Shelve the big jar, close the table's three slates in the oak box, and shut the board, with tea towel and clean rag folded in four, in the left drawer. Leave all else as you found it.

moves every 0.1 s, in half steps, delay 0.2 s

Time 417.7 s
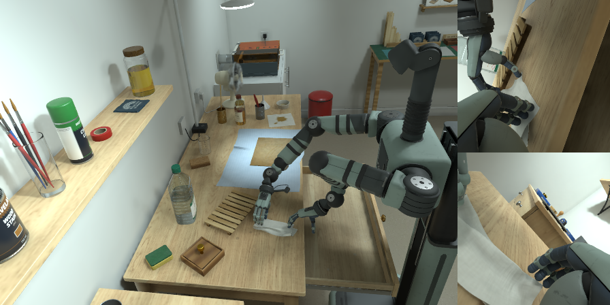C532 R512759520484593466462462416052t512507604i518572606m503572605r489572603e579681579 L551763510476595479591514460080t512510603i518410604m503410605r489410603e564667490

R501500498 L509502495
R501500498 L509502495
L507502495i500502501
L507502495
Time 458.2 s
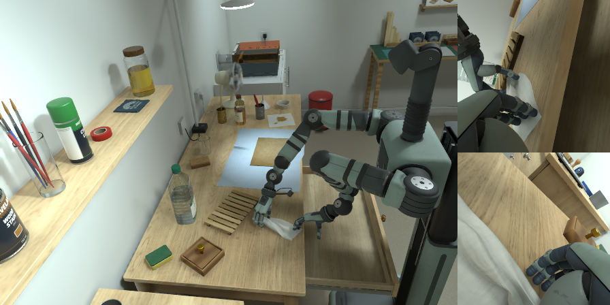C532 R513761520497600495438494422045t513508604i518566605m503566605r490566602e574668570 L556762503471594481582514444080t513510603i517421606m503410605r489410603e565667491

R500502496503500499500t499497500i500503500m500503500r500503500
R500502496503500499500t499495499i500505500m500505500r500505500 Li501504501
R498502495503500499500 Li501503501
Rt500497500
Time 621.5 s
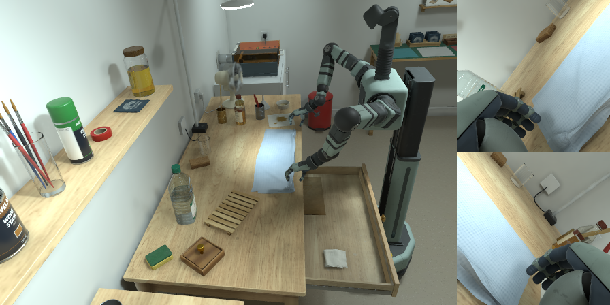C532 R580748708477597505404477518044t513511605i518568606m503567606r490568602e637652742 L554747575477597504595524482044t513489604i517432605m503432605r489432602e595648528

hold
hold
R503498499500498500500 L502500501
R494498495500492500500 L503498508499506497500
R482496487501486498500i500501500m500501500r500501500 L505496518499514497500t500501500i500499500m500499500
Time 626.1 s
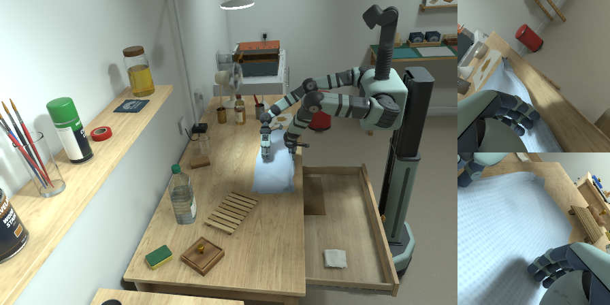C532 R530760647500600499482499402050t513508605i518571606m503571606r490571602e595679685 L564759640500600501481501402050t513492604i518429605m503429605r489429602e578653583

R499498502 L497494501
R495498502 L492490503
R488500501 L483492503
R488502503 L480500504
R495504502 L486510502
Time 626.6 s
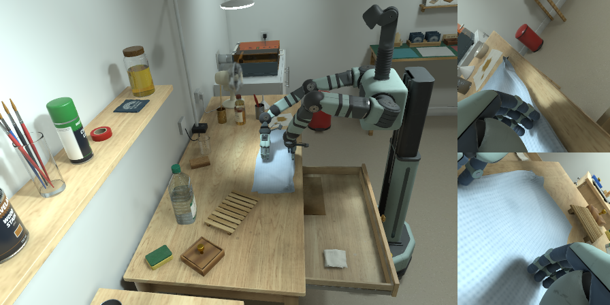C532 R529760648500600499482499402050t513508605i518571606m503571606r490571602e596684683 L562758641500600501481501402050t513492604i518429605m503429605r489429602e578653583

R504506502 L495516502
hold
hold
hold
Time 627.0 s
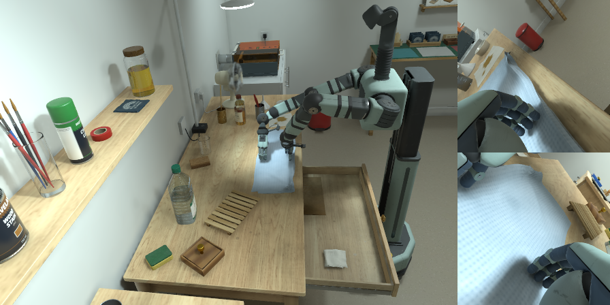C532 R527762648500600499482499402050t513508605i518571606m503571606r490571602e597690679 L559760641500600501481501402050t513492604i518429605m503429605r489429602e577656583

L503500499
R506498501
R506502501 L503504499
R507506499 L502506501
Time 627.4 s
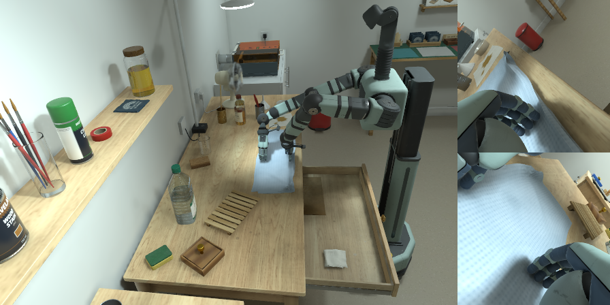C532 R527762648500600499482499402050t513508605i518571606m503571606r490571602e597691679 L560760641500600501481501402050t513492604i518429605m503429605r489429602e577656583

R509508500 L502508501
R509508500m500501500 L503510499i499500500
Lt500500501m500499501
hold
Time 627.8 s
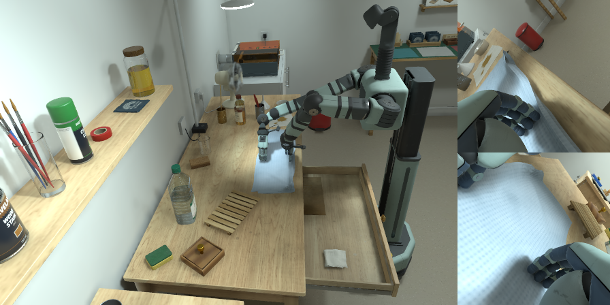C532 R527762648499600499482499402050t513507605i518571606m503570605r490571602e598694676 L560761641500600501481501402050t513492604i518429605m503430605r489429602e577657584

R509508500m500502500 L501508498m500498501
Ri500501500
Lt499500500m500497501
Rt500501500i500499500m500499501r500499500 Li500502501m500500501r500501500
Rt501505500i500498500r500496500 L501508498t500497500i500503500m500501500r500503500
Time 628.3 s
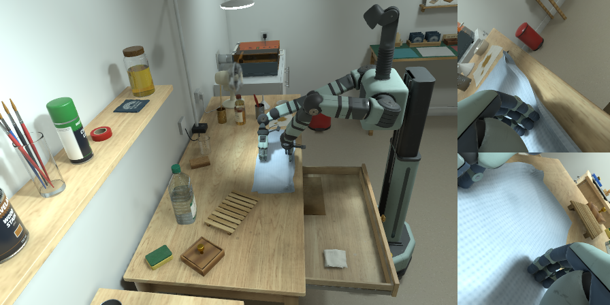C532 R527762648499600499482499402050t512508605i518571605m503571605r490571602e598694676 L560761642500600501481501402050t513493605i517429606m503431605r489429602e577657584

Rt501512499i500494500m500497500r500494500 Lt500489499i500507500m500503500r500506500
Rt501519497i500490499m500495499 Lt501481498i500511499m500505499
Rt502522496i500487498m500493499r500496500 L502506496t501475495i500514498m500508499r500505500
Ri500488498m500493499r500495500 Lt501479496i500513498m500509499r500506500
R508506502t501507499i500492499m500494500r500495500 L503506499t501489497r500506500
Rt499498501i500497500m500498500r500497500 L503506499t500501500i500502500m500502500r500503500
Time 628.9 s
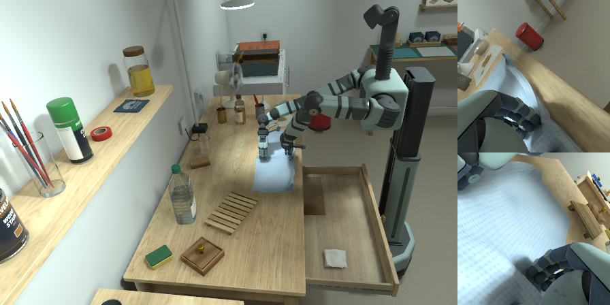C532 R527762648499600499482499402025t514526602i518562604m503565604r490565602e598694676 L559761641500600501481501402023t514475602i517440604m503437604r489435602e577657584

Rt499489503i500503501m500502501r500502500 Lt499512503i500495501m500496501r500498500
Rt499485503i500507502m500504502r500505500 Lt498518504i500491502m500493502r500494500
Rt499485502i500507501m500504501 Li500490502m500493502
Rt499486501i500507501m500504501 Lt499513501i500490501m500493501
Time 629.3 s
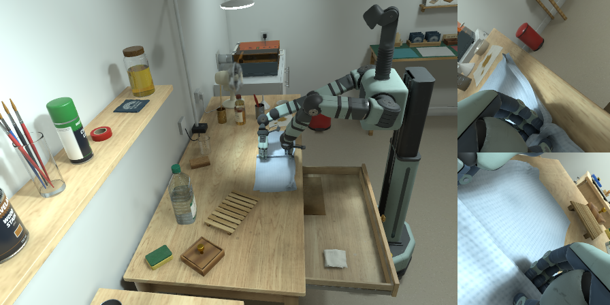C532 R527762648499600499482499402023t513525603i517559604m503562604r490562602e598694676 L559761641500600501481501402019t514474602i517443604m503440604r489438602e577657584

Rt499489501i500506501m500504501 Lt500511501i500492501m500495501
Rt500490500i500505500 Lt500509500i501493500
Rt500498501i500501500m500500501r500498500 Lt500505501i501497500m500499501r500502500
Rt500501500i500499500 Lt501500500i500499500m500499500
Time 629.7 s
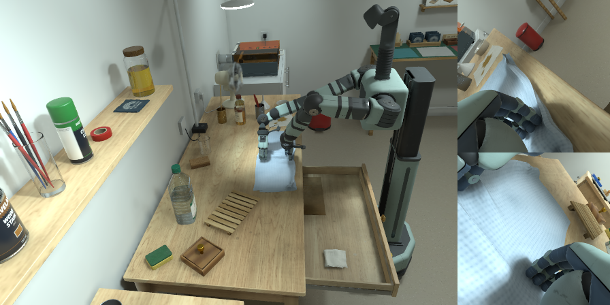C532 R527762648499600499482499402040t512513604i517565605m503565605r490566602e598694676 L559761642500600501481501402040t512486604i517434606m503434605r489434602e577657584

Rt501510500i500495500m500498500r500495500 Lt501491500i500505500m500502500r500505500
Rt501518497i500491499m500496499r500495500 Lt501483497i500510499m500504499
Rt502523495i500488498m500495499 Lt502475494i500514498m500506499
Rt501516496i500491498m500495499r500496500 Lt502480495m500506499r500503500
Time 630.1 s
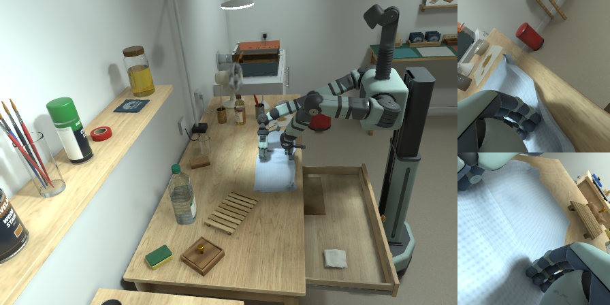C532 R527762648499600499482499402037t512514605i517563605m503564605r490563602e598694676 L559761642500600501481501402038t512485605i518434605m504435605r489437602e577657584

Rt500507499r500496500 Lt501491498r500503500
Rt500497501i500499500r500498500 Lt500503501i500502500m500501500r500502500
R510506503t499490503i500503501m500502501r500502500 L504508497t499512504i500497501m500498501r500499500
Rt499486503i500506502m500503502r500505500 Lt499517504i500494501m500497501r500497500
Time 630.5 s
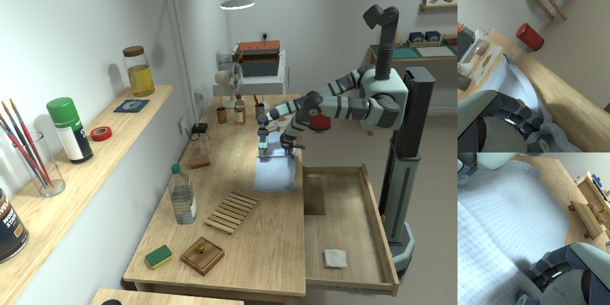C532 R527763648499600499482499402013t514531601i517555604m503559604r490558602e598694676 L559761642500600501481501402010t514465600i518444604m504441604r489441602e577657584

Rt499487503i500507502 Lm500497502
R508508502t499488502i501507502m500503502 Lt499512502i500493502m500496502r500498500
Rt500490501i501507501m500503501 Lt499511501i500494501
Rt500491501m500503501 L502510496t499511501i500495501
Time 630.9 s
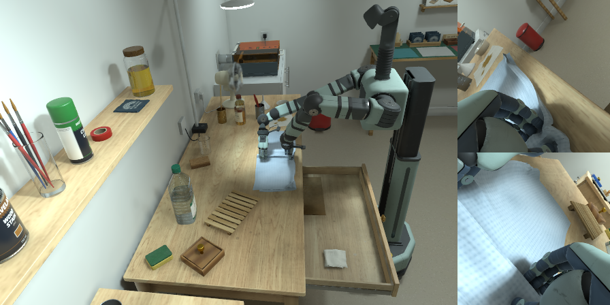C532 R527762648499600499482499402025t513521604i517559605m503560605r490562602e598694676 L559761642500600501481501402024t513477603i518441605m504440605r489439602e577657584

Rt500493500 L502510496i500495501m500497501
Rt500494500i500505500 Lt500507501
R508508502t500499500i500501500m500500501r500498500 Lt500501501i500500501m500500501r500502500
Rt501507500i500496500m500499500r500495500 L502508496t501493499i500503499m500502499r500505500
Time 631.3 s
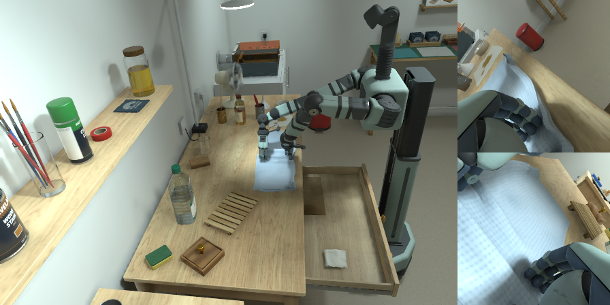C532 R527762648499600499482499402034t512515604i518562606m503561605r490562602e598694676 L559761642500600501481501402034t512485604i518438606m504439605r489438602e577657584

Rt501516497i500491498m500496499r500494500 Lt501485497i500508498m500504499r500506500
Rt502524494i499486497m500494498 Lt502479495i500512497m500506498r500505500
Rt503525492i499486496m500492498r500497500 Lt502481495i500511498m500505499
Rt502516495r500497500 Lt502484495i499510498m500506499r500503500
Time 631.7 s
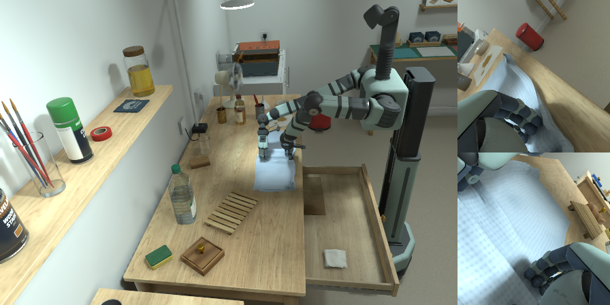C532 R527762648499600499482499402023t513522604i518558605m503559605r490557602e598694676 L559761641500600501481501402023t513478603i518442605m504441604r489443602e577657584

Rt500504499i500496499m500497500r500496500 L504506497t500494498i500506499r500504500
R508506502t499498502i500499501m500499501r500496500 Lt500500501i500502500m500503500r500504500
Rt499495502i500500501 L504508497t499504503m500501501r500504500
Rt499494503r500497500 Lt499506503i500499501r500503500
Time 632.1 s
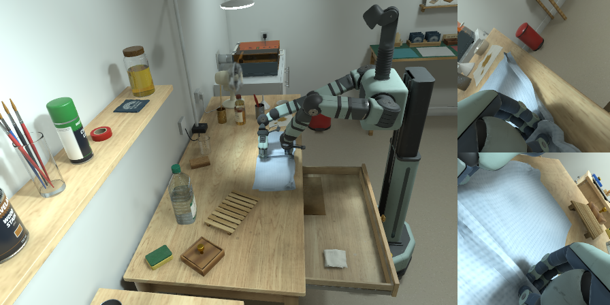C532 R527763648499600499482499402003t514537600i517550603m503554603r490553602e598694676 L559761642500600501481501402003t514464600i517450603m504447603r489447602e577657584

Rt499494503i500501501m500500501r500497500 Lt499506502r500503500
Rt499494502i501502501 L504510497
R510508503 Lt500504501i500498501m500500501r500502500
Rt499494501i500503501m500501501r500501500 Lt500505501i500497501m500499501r500499500
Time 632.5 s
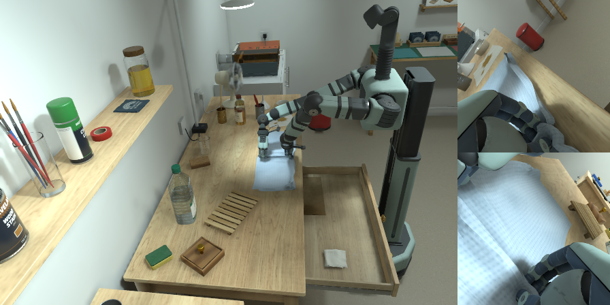C532 R527762648499600499482499402006t513532602i517550604m503553604r490550602e598694676 L559761642500600501481501402006t513468602i517451604m504447604r489450602e577657584

R508508502t500493502i500505501m500503501r500505500 Lt500507502i500494502m500497502r500495500
Rt500492502i500506501r500507500 L504508495t500508502i500493501m500496501r500492500
Rt500492502i500507501m500503501r500506500 Lt500508502i500492501m500495501
Rt499491502i500506502m500503502r500504500 Lt500508501i501493501m500495501
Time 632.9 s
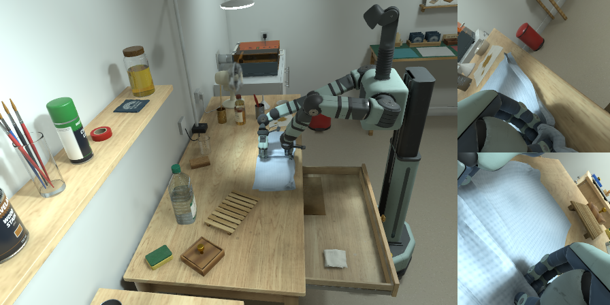C532 R527762648499600499482499402010t513529603i517551604m503554604r490552602e598694676 L559761642499600501481501402009t513471603i517450604m504448604r489449602e577657584

Rt499494501i500503501m500501501r499500500 Lt500505501m500497501r500501500
R508508502t500500501i500501501r500496500 Lt500498500i500500501m500500501r500505500
Rt500506499i500498500m500499500r500495500 Lt501491499i500504500m500503500r500506500
Rt501509498i500497499m500498499 Lt501484495i499508498m500505499
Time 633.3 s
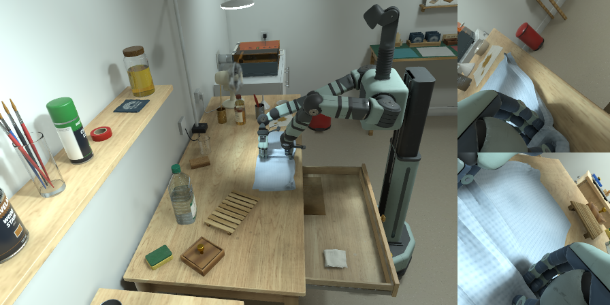C532 R527762648499600499482499402015t513526604i517554605m503555605r489556602e598694676 L559761642499600501481501402017t513474603i518445604m504444604r489444602e577657584

R508508502t501511497i500495499r500497500 Lt502480492i499511496m500506498
Rt501513496i500493498m500496499 L502508496t502483493i500510497m500506498
R508506502t501513494i500492497m500496499 Lt502486494i500509497m500505499r500501500
Rt503523487i500485494m500492497r500499500 L502508496t503477487i500515494m500508498
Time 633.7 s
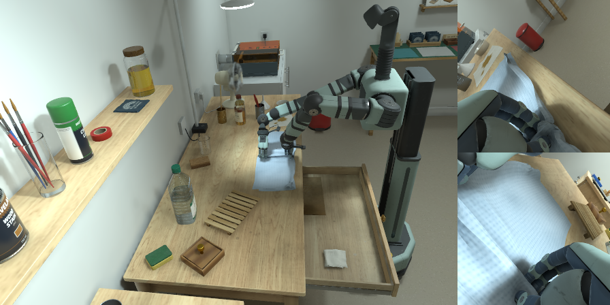C532 R527762648499600499482499402005t514534602i517551604m503553604r490551602e598694676 L560761642500600501481501402001t514463601i517450603m503449603r489449602e577657584

Rt504526484i499483493m500491497r500498500 Lt504475485i499517493m500509497r500502500
Ri499483493 Lt504475484i499518492r500502500
Rt504525484i499482492m501491497 Lt504474484i499519492m501509497r500503500
R506508501t505526484i501481492r500499500
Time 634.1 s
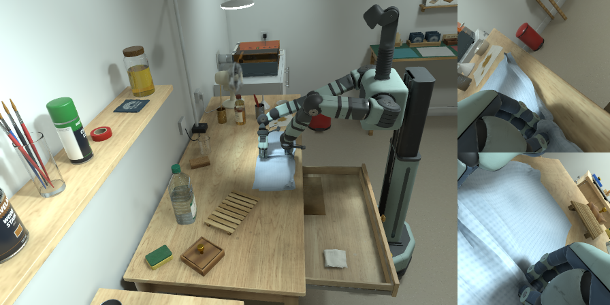C532 R527762648499600499482499402000t513538601i516550604m503550603r489549602e598694676 L559761642500600501481501402000t513462601i516450604m503450604r489451603e577657584

Rt504526483m501490496r500498500 Lt504474483i499520491m501509496
Rt504527483 Lt502473483m500510496r500502500
Ri501480491
Rr500499500
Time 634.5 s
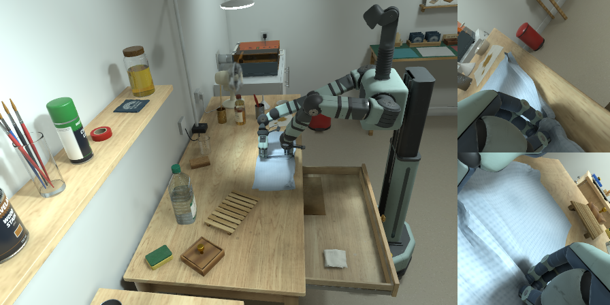C532 R527762648499600499482499402000t513538601i515550604m503549604r490547602e598694675 L559761642499600501481501402000t516462601i521450604m504451604r489453603e577657584

Li496520491
R506506501m501490496 L504506497
R505490503e488460525 L504490497
R505470503 L504470497t503472482i498522490m501510495r500501499
